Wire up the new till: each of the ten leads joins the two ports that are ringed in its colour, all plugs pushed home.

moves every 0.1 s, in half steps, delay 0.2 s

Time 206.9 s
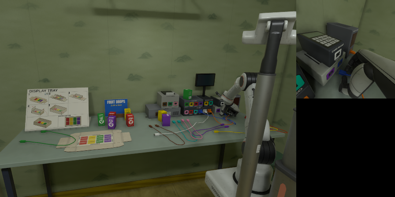C515 R667641623486591540591496541006t526545654i526583657m509561605r486557594l470556585e634539488

Rt500507498i502492496m500500499r500500499l500500499
Rt501517493i504482490m500500496r500500496l500500496
Rt502525488i505474484m500500495l501500496
Rt502525488m500500495r500500496l501501496
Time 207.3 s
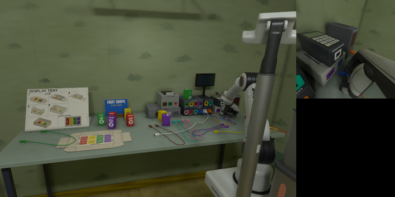C515 R667641623486591540591496541002t526548654i526581657m509561605r486557594l470556585e634539488

Ri495477485m500500495r500500496l501501496
Rt503525487i502475483m500500496r500500496
Rt503526487i504474483m500500496r500501496l500501497
Rm500500496r500501496l500501497
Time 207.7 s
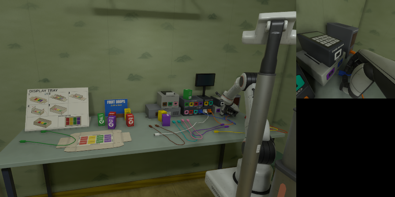C515 R668641623486591540591496541000t525549654i527579657m509562599r486557588l470556579e634539488

hold
Rm500500496r499501496l500501497
hold
Rm500501497r499501497l500501498
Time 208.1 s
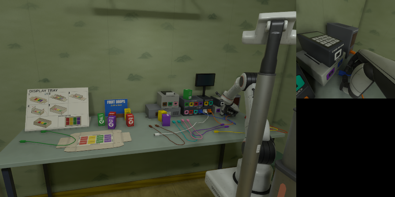C515 R668641623486591540591496541000t525549654i527579657m509562593r486558584l470558575e634539488

hold
Rm500502498r500502499l500501499
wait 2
Rr499502499
hold
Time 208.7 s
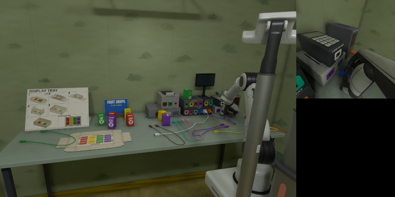C515 R668641623486591540591496541001t524549654i527579657m509564589r486561580l469560572e634539488

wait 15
R502504496500502500500
R506494485498510501500
R511482474500518503500
R514470472501526504500
R516470475500532507500
